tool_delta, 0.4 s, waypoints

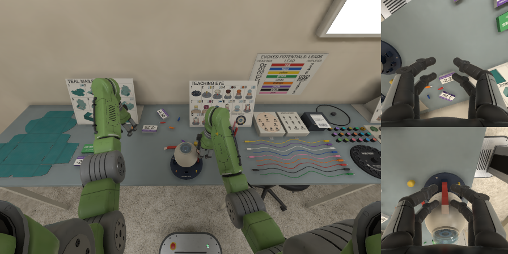R 62 657 387, -15 99 0, 1 0 -100, 24, tips 19 -20 147, 18 20 147, -18 20 147, -18 -20 147. L -323 597 478, 0 100 0, -89 0 46, 33, tips 18 24 147, 18 -25 146, -18 -24 147, -18 25 146. Base. Head 0 50. Camera 789, 0 77 64, 100 0 0

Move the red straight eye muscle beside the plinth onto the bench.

R502503463500500500501t500500500m500500500r500500500 L480464515501506471501t500501500i500500500m500499500r500500499 B500500500 E499500
